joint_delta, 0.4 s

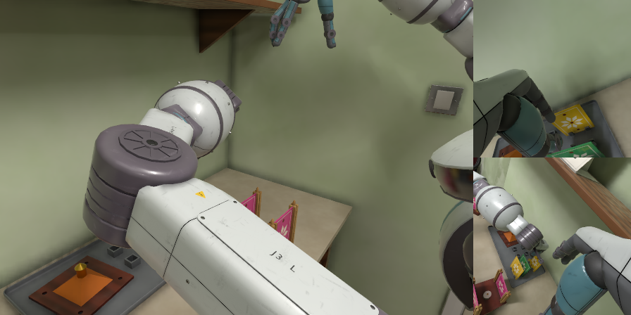R joints 28 123 43 84 134 -85 -12, 598 -417 1398, 0 0 -100, 82 57 0, 119, tips 21 -14 152, 30 130 154, 6 130 155. L joints 143 1 -96 74 69 -84 82, 853 -225 1033, 5 2 -100, -99 -14 -6, 10, tips 21 -36 153, 23 -80 155, 8 -54 92. Torso joints 289. Base. Camera 283 417 1411, 48 -80 -37, -85 -53 4

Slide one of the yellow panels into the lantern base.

R500504503493502496499500t500500500i500500500 L457469513359470549407501t500500500i500500500m500500500 T495 B500500500
